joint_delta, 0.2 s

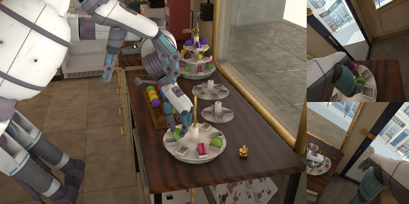R joints 56 80 23 114 87 -107 20, 503 -548 1302, -1 0 -100, 100 1 -1, 119, tips 21 -14 152, 30 130 154, 6 130 155. L joints 112 11 -89 105 55 -69 55, 618 -270 964, -1 1 -100, -72 70 1, 9, tips 22 -37 153, 24 -77 155, 9 -55 80. Torso joints 427. Base. Camera 532 -1166 1563, 0 88 -47, 100 -2 -4

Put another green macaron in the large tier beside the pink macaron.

R502502499500503502502500t500500500i500500500 L500449496456464466574491t501494499i501507498m500500500 T499 B500500500
